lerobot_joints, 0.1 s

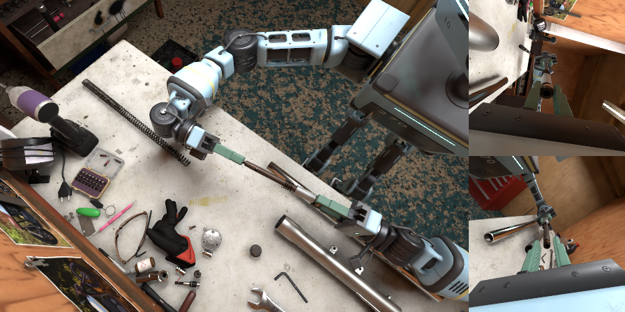R joints 106 58 -69 65 -12 95 -154, 539 -319 161, -17 98 -2, 36 8 93, 25. L joints 106 29 -81 108 -56 4 45, 503 -109 152, 17 -98 5, -1 5 100, 25. Torso joints 358. Camera 742 -214 779, -31 -18 -94, -61 79 5
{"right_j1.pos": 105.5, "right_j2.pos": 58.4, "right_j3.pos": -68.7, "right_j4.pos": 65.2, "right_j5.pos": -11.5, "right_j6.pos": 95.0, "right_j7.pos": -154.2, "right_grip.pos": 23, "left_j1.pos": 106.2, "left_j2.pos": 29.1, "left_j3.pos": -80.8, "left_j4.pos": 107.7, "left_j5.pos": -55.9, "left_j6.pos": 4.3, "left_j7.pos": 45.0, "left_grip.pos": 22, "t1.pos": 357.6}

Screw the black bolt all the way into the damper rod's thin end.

{"right_j1.pos": 105.5, "right_j2.pos": 58.2, "right_j3.pos": -68.4, "right_j4.pos": 64.9, "right_j5.pos": -11.9, "right_j6.pos": 95.4, "right_j7.pos": -155.3, "right_grip.pos": 23, "left_j1.pos": 105.6, "left_j2.pos": 29.0, "left_j3.pos": -80.2, "left_j4.pos": 107.8, "left_j5.pos": -56.1, "left_j6.pos": 4.3, "left_j7.pos": 44.7, "left_grip.pos": 0, "t1.pos": 357.6}
